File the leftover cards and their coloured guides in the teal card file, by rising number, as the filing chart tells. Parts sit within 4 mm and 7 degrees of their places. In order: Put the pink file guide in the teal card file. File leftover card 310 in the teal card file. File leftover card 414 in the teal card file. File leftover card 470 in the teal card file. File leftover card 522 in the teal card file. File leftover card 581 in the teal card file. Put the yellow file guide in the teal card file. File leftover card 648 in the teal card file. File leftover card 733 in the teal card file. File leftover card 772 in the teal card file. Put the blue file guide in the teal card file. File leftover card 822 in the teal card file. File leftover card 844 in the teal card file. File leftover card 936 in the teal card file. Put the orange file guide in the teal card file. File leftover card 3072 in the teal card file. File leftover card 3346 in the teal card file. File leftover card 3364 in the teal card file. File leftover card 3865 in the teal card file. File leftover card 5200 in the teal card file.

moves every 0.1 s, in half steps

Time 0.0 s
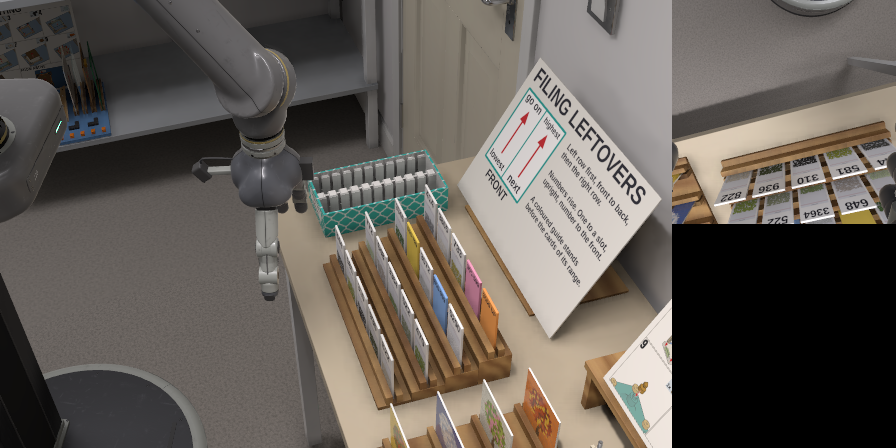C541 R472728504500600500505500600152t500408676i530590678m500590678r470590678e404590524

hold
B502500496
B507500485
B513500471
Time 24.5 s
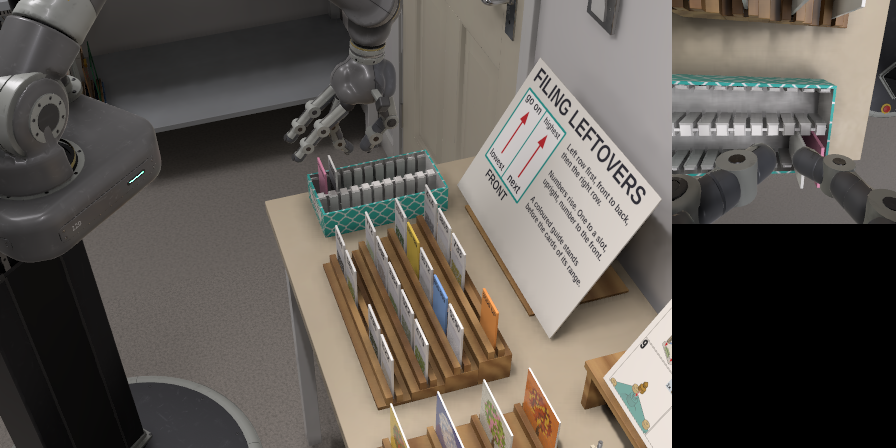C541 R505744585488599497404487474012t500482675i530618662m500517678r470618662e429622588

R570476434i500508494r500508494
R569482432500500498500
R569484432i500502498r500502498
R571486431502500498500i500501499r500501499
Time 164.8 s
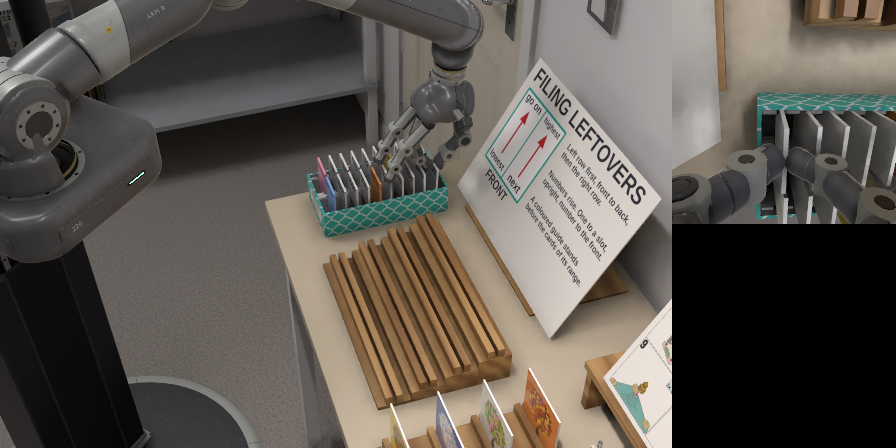C541 R539762595488599496404487474000t500488675i530595676m500510677r470597676e456658583

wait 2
Rt500504498m500493497
R502500500t500501500m500499500
R502496500t500498500m500501500
R502490500t500497500m500502500
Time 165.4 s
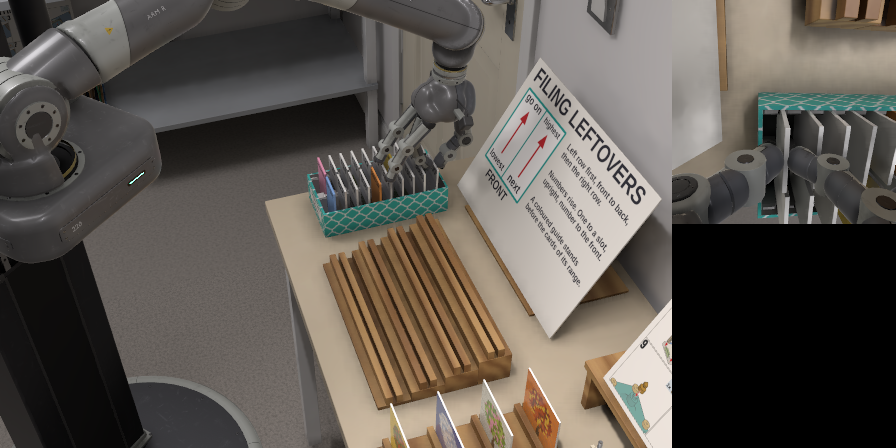C541 R539762595488599496404488474003t500487675i530595676m500513678r470597676e456658583

R500472500t500496500m500503500
R498452500t500491500i500508496m500507499r500508496
R491426498t500483500i500516492m500516500r500516491
R482408494t500480500i500521488m500519500r500520487
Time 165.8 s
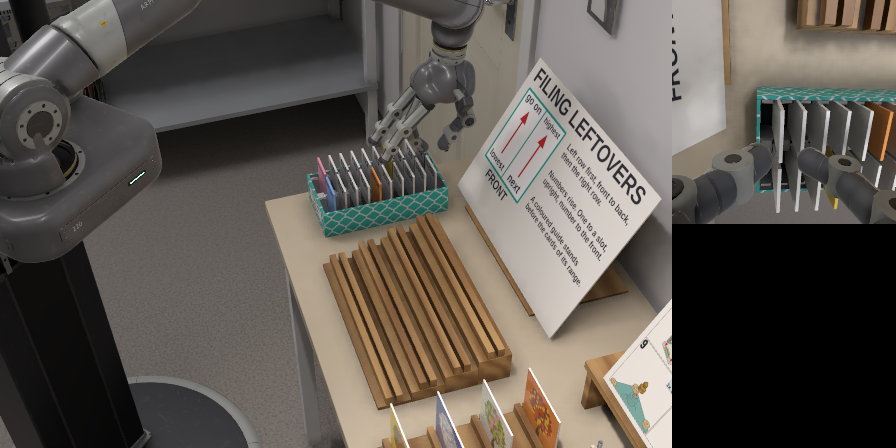C541 R538749594489599497404488474025t500476675i530606670m500523678r470609670e454650583

R474408493i500519488r500516489
R467420491t500491500i500513490r500509492
R467440491i500508493r500508493
R469458490r500506495
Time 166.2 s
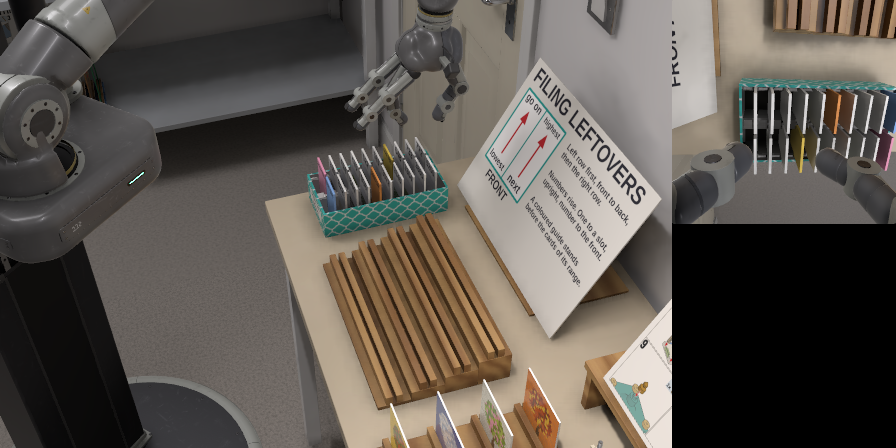C541 R531733593489599497404488474047t500464676i530623659m500534678r470621660e446636584

R476474493r500504496
R485486495
R491494498i500501499
hold
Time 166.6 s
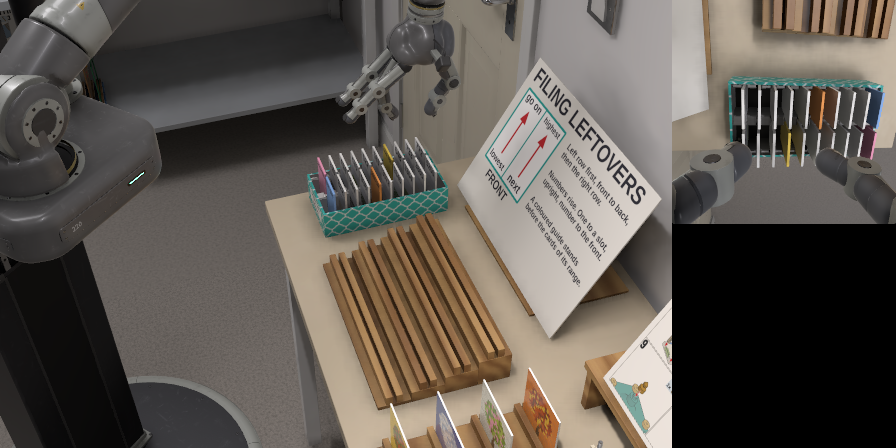C541 R528730592488599497404488474047t500464676i530624657m500534678r470620662e442631584

Rr500503497
Rr500503497
Rr500503497
R500500500r500506494
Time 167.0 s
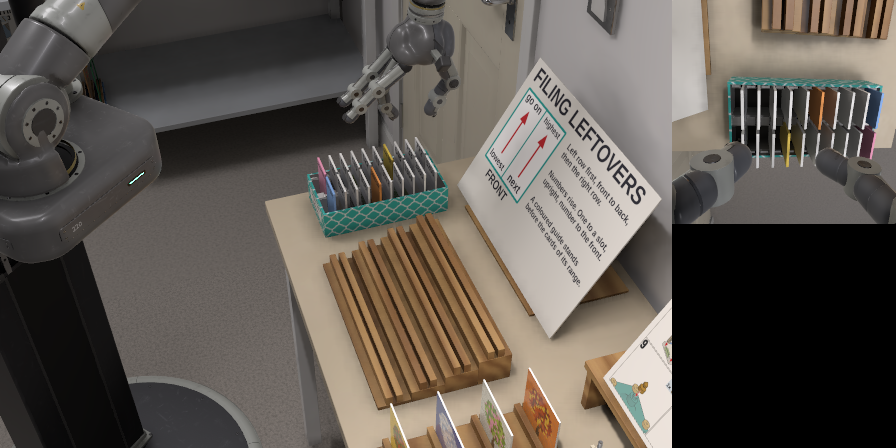C541 R528730592488599497404488474047t500464676i530625657m500534678r470617663e443632584

hold
hold
hold
hold
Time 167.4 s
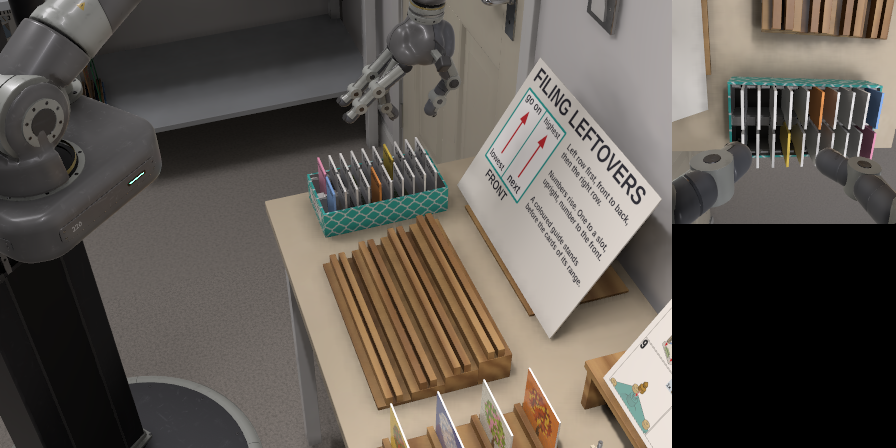C541 R528730592488599496404488474047t500464676i530625657m500534678r470618662e443632584

done
